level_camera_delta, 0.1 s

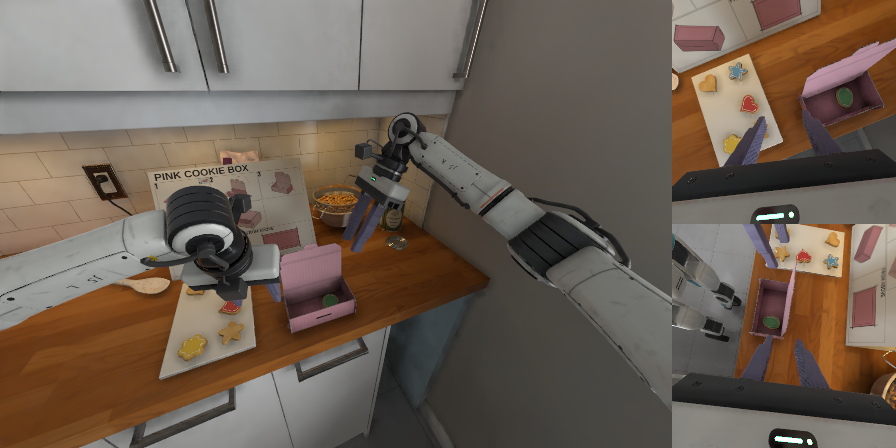R 39 309 434, -39 91 -15, -36 0 93, 40. L -158 361 312, -5 92 39, 99 0 13, 65. Base. Camera 459, 0 52 86, 100 0 0

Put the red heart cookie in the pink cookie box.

R500500500500500500500 L453511511499513501500 B500500500
